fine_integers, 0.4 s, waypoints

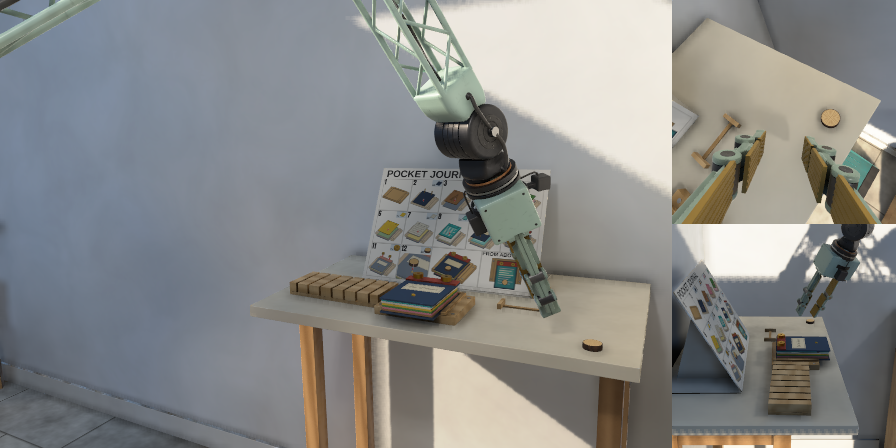R 902 -544 83, 41 -26 -88, -84 -47 -25, 52. Base. Camera -139 -732 423, 85 50 -19, 50 -87 -4
90196,-54351,8266,25770,-16101,7825,5198,0,0,0

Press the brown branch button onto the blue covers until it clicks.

86951,-61196,7371,26466,-9095,9565,5198,-12,-1,1
